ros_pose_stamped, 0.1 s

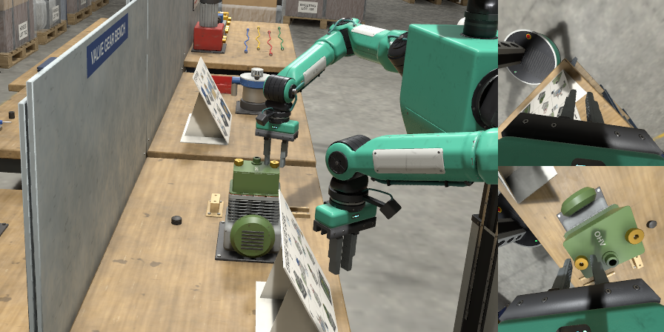R 375 -416 256, 0 0 -100, 83 -55 0, 35. L 452 323 320, -1 0 -100, 92 39 -1, 19. Base. Camera 924 1455 933, -23 -91 -34, -97 23 6
right_pose: {position: {x: 0.3751, y: -0.4155, z: 0.2562}, orientation: {x: -0.881, y: -0.473, z: 0.000, w: 0.002}}
right_gripper: {position: 0.0346}
left_pose: {position: {x: 0.4523, y: 0.3232, z: 0.3197}, orientation: {x: -0.554, y: -0.832, z: 0.003, w: 0.002}}
left_gripper: {position: 0.0190}
base: {forward: 0.0000, left: 0.0000, turn_left: 0.000}

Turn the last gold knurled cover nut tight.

right_pose: {position: {x: 0.3753, y: -0.4156, z: 0.2557}, orientation: {x: -0.782, y: -0.624, z: 0.001, w: 0.002}}
base: {forward: 0.0001, left: 0.0000, turn_left: 0.000}
